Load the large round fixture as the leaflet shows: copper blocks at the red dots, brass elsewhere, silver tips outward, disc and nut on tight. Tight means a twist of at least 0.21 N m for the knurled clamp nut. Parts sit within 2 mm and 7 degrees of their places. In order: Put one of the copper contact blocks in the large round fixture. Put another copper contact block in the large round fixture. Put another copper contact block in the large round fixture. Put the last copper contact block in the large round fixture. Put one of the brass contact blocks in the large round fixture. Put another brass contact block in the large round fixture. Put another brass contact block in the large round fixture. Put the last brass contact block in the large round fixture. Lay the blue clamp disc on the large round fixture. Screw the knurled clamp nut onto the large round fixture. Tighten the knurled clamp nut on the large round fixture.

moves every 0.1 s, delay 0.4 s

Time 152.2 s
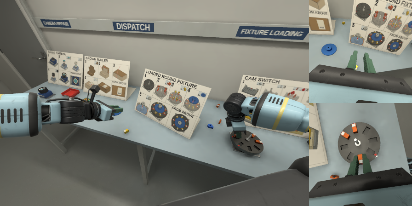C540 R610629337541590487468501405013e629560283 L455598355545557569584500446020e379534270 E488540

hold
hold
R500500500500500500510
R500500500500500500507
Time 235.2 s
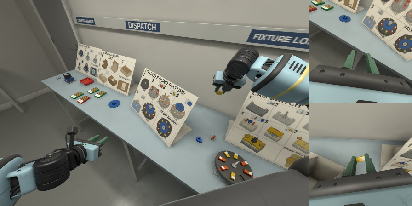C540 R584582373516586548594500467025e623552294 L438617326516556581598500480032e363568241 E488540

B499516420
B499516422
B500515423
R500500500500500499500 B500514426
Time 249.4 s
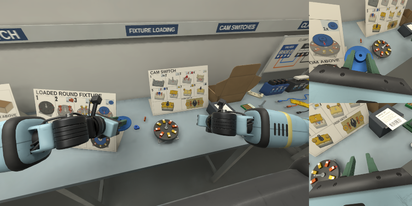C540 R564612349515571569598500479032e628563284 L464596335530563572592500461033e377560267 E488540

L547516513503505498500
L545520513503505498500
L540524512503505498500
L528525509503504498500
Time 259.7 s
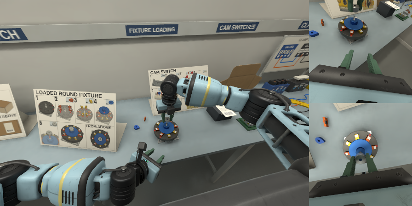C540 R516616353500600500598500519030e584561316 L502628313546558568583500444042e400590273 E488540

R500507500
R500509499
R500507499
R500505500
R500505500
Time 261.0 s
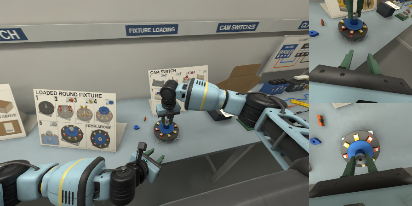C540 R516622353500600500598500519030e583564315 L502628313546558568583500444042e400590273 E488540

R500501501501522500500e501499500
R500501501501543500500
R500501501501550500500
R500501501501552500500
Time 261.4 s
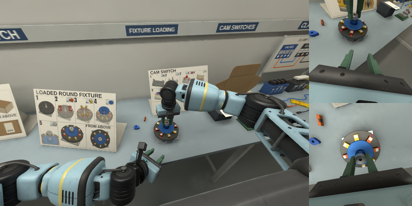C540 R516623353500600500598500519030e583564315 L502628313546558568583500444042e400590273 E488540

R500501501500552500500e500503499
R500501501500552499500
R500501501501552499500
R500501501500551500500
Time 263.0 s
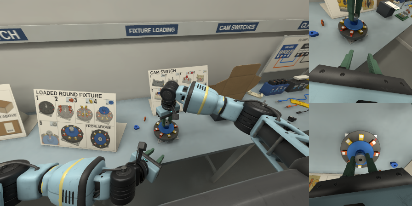C540 R516623353499600501407500464030e583572314 L501628313546558568583500444042e400590273 E488540

R500500500500551499500
R500500501500551499500e498505499
R500500501500551499500
R500500501500551499500
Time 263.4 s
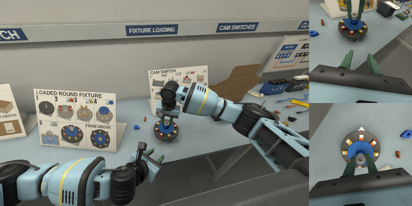C540 R516623353499600501408499540030e582574313 L502628313546558568583500444042e400590273 E488540

R499500501500551500500
R499500501500548500500e498506498
R499500501500530500500
hold
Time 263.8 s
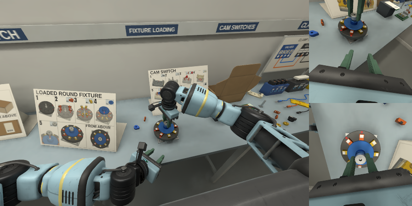C540 R516623353500600501463499593030e582577312 L502628313546558568583500444042e400590273 E488540

hold
R499500501500500500500
hold
hold
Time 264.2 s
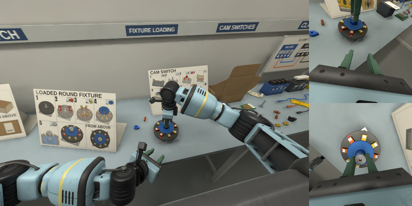C540 R516623353500600501518499598030e581580311 L502628313546558568583500444042e400590273 E488540

R500500500500500500500
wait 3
R499500501500476500510
R499500501500454500507
R500500501500447500500
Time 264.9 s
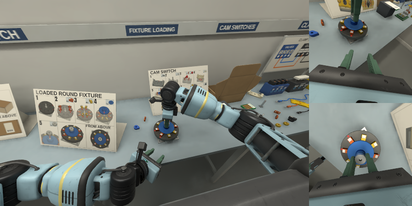C540 R517623353500600501518499598030e581580311 L502628313546558568583500444042e400590273 E488540

R500501500500447500500
R500500500500447500500e503490503
R500500500500447500500
R500499500500447500500
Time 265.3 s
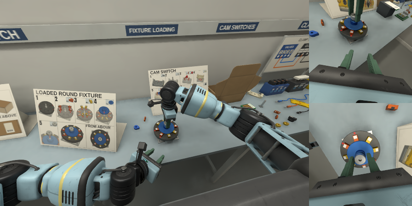C540 R516623353500600501474499597037e581579311 L502628313546558568583500444042e400590273 E488540

R500500499499447500500
R500500500499447500500
R500500501500447500500e502491502
R500499500500447500500
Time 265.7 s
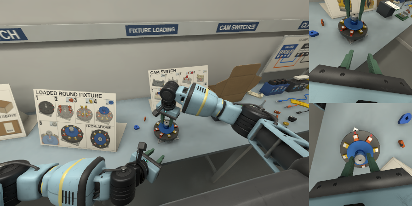C540 R516623353500600501412499548037e582575313 L502628313546558568583500444042e400590273 E488540

R500499500500447500500
R500500500499447500500
R501500499499447500500
R500500500500447501500e502492502
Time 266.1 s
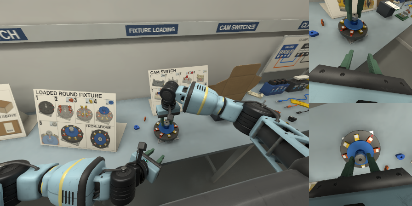C540 R516623353500600501405500469037e582572313 L502628313546558568583500444042e400590273 E488540

R500500500500447501500
R500500500500447500500
R500500500500447500500
R500499500500447500500
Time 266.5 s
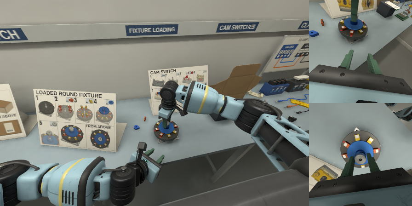C540 R516623353500600501457500410037e583570314 L502628313546558568583500444042e400590273 E488540

R500499500500447500500
R500500500500447500500e500493501
R500500500500447500500
R500499500500447500500
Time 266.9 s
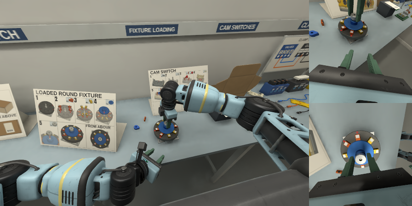C540 R516623353500600501536501407037e583568314 L502628313546558568583500444042e400590273 E488540

R500501500499447500500
R500500500499447501500
R500500500500447501500e501494501
R500500500500447500500
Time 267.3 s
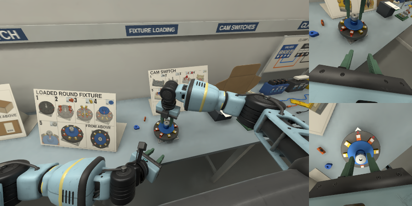C540 R516623354500600501593500462037e583565315 L502628313546558568583500444042e400590273 E488540

R500499500500451500500
R500500500500470500500
R500500500500493500463
R500500500500521500500
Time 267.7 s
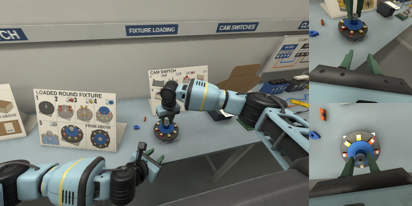C540 R516623353500600501591500541037e583564315 L502628313546558568583500444042e400590273 E488540

R500500500500544500500e501501500
R500500500500553500500
R500500500500553500500
R500500500500553500500
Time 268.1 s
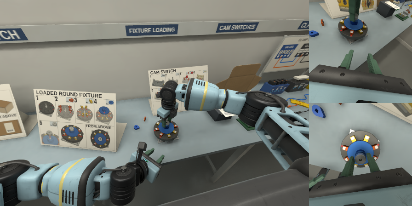C540 R516623353500600501574499567032e583563316 L502628313546558568583500444042e400590273 E488540

R500500500500554500500
R500500500500554499500e499502500
R500500500500554499500
R500500500501554499500
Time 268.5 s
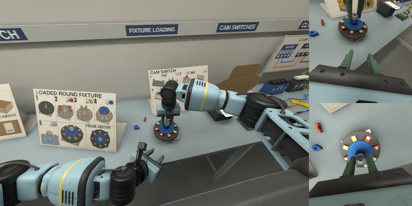C540 R516622353500600501600501495031e584564315 L502628313546558568583500444042e400590273 E488540

R500500500500554499500
R499500500500553500500e499502499
R499500500500553500500
R499500501500554500500
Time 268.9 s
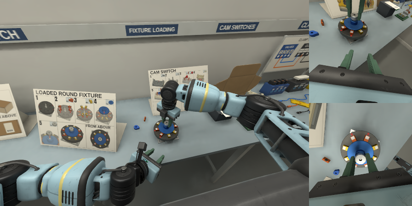C540 R516622353499600501564501423031e584566315 L502628313546558568583500444042e400590273 E488540

R499500501500554500500 L500501500
R499500501500554500500
R499500501501554500500e500503500
R499500501501554500500
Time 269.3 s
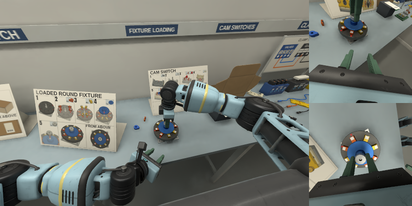C540 R516623353500600501487501401031e583568315 L501628313546558568583500444042e400590273 E488540

R500500501500554500500
R500500501500553500500
R500500501501554499500
R500500501501554499500e498504499
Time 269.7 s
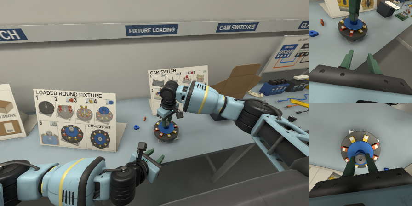C540 R516623353500600501418500442031e583570314 L502628313546558568583500444042e400590273 E488540

R500500501500554500500
R500500501500554500500
R500500501500554499500
R500500501500554499500e498505499
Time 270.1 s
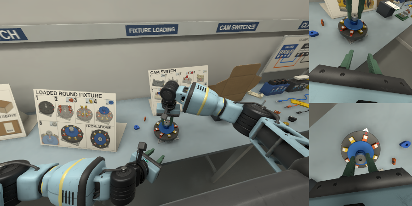C540 R516623353500600501402500520031e582574313 L502628313546558568583500444042e400590273 E488540

R500500501501553500500
R500500501501553500500
R500500501500550500500
R500500501500531500500
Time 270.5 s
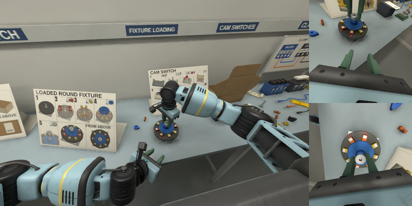C540 R516623353500600500448499586031e582577312 L502628313546558568583500444042e400590273 E488540

R500500501500511500500
hold
hold
R500500501500477500510
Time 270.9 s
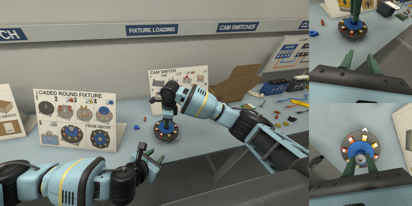C540 R516623353499600501520500598031e581580311 L502628313546558568583500444042e400590273 E488540

R500500501500454500507e503489503
R500500501500446500500
R500500500500446500500
R501501499500446500500
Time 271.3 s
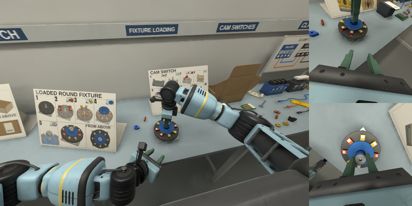C540 R516623353499600501520500598031e580581311 L502628313546558568583500444042e400590273 E488540

R500500499500446500500
R500500500500446500500e502490503
R500499500499447500500
R500500500499447500500
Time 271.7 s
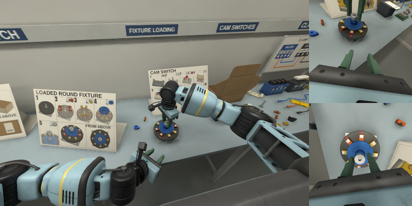C540 R516623353500600501443499582038e581577312 L502628313546558568583500444042e400590273 E488540

R500500500500446500500
R500500500500446500500
R500500500500446500500e502492502
R500500500500447500500
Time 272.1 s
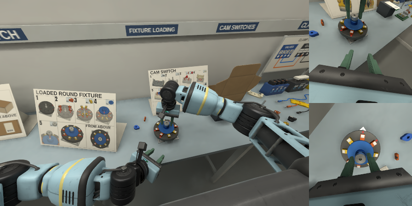C540 R516623353500600501401500514038e582573313 L502628313546558568583500444042e400590273 E488540

R500500500499447500500
R500500500499446500500
R500500500500446500500
R500500500500446501500e502493501
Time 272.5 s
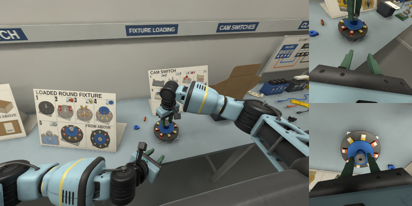C540 R516623353500600501422501437038e583571314 L502628313546558568583500444042e400590273 E488540

R500500500500446501500
R500499500500447500500
R500500499500447500500
R500500500500446500500
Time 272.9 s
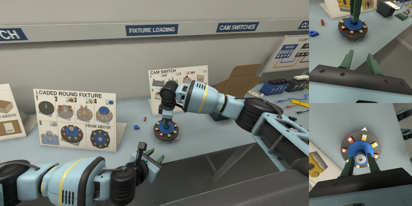C540 R516623353500600501493501400038e583569314 L502628313546558568583500444042e400590273 E488540

R500500500500446500500e500493502
R500500500500446500500
R500500500500447500500
R500500500499447500500
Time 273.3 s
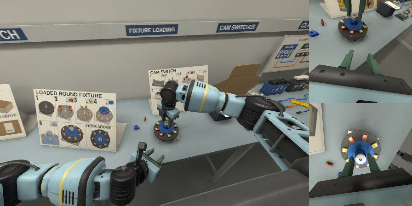C540 R516623353499600501568501427038e584567315 L502628313546558568583500444042e400590273 E488540

R500500500499446500500
R500500500500446501500e501494501
R500500500500450501500
R500500500500469500500
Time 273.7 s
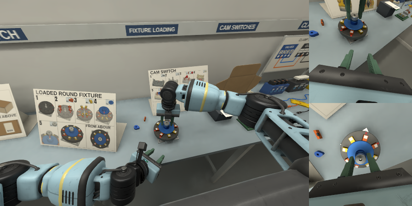C540 R516623353500600501600500500038e584564315 L502628313546558568583500444042e400590273 E488540

R500500500500494500462
R500500500500522500500
R500500500500543500500
R500500500500552500500
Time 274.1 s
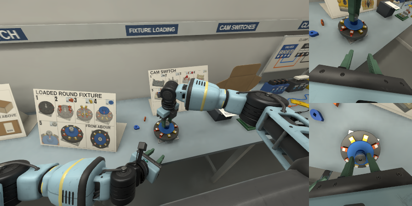C540 R516623353500600501573500569038e584563315 L502628313546558568583500444042e400590273 E488540

R500500500500554500500e500501500
R500500500500554499500
R500500500500554499500
R500500500500554499500
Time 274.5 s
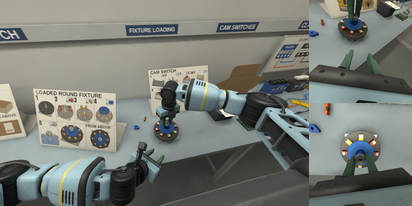C540 R516623353500600501594500535031e584564315 L502628313546558568583500444042e400590273 E488540

R500500500500554499500
R500500500501554499500e499502499
R500500500500553499500
R500500500500553500500
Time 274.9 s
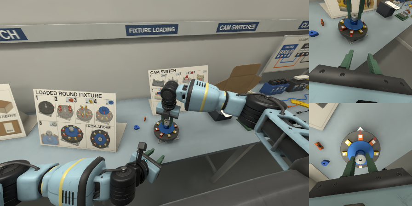C540 R516623353499600501589501454031e584565315 L502628312546558568583500444042e400590273 E488540

R500500501500554500500
R500500501500554500500e499503500
R499500501500554500500
R500500501500554500500
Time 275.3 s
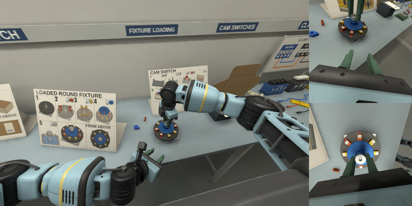C540 R516623353500600501528501404031e583567315 L502628313546558568583500444042e400590273 E488540

R500500501501554500500
R500500501501554500500e499504499
R500500501500554500500
R500500501500554500500
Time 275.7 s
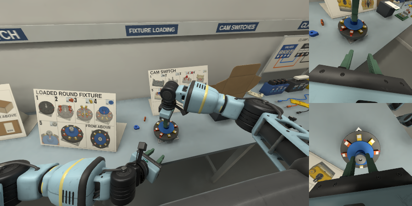C540 R516623353500600500448500414031e583569314 L502628313546558568583500444042e400590273 E488540

R500500501500554500500
R500500500500554500500e499505499
R500500500500554499500
R500500500500553499500
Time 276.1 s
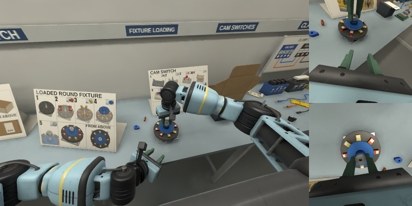C540 R516623353500600501402500480031e583572314 L502628313546558568583500444042e400590273 E488540

R499500501500553499500
R499500501500554499500e498506499
R499500501501554500500
R499500501501554500500
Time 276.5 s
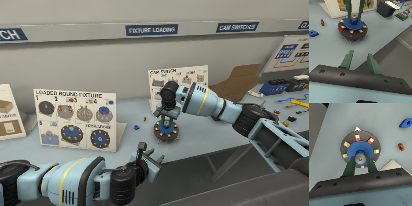C540 R516623353499600501419499558030e582575313 L502628313546558568583500444042e400590273 E488540

R499500501500550500500
R499500501500531500500
hold
hold
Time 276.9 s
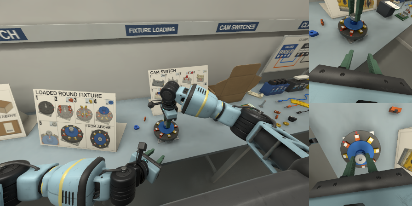C540 R516623353500600501487499599030e581578312 L502628312546558568583500444042e400590273 E488540

R499500501500500500500
hold
R500500500
hold
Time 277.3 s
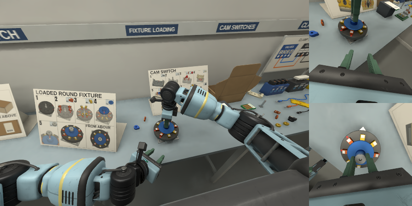C540 R516623353500600501525500597030e581581311 L502628313546558568583500444042e400590273 E488540

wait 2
R499500501500477500510
R499500501500454500507
R500499501500446500500
R500499500500446500500
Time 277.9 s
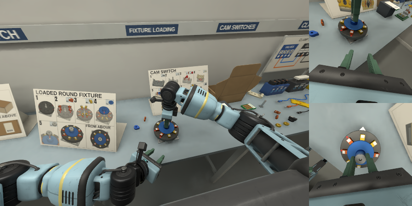C540 R517623353500600501525500597030e581581311 L502628312546558568583500444042e400590273 E488540

R500500500500446500500e503490503
R500500500500447500500
R500500500499447500500
R500500500499446500500
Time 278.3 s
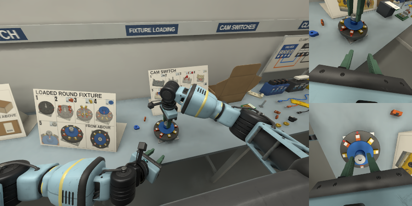C540 R516623353500600501461499592037e581579311 L502628312546558568583500444042e400590273 E488540

R500500500500446500500e503491502
R500500500500446501500
R500500500499446500500
R501500500500446500500
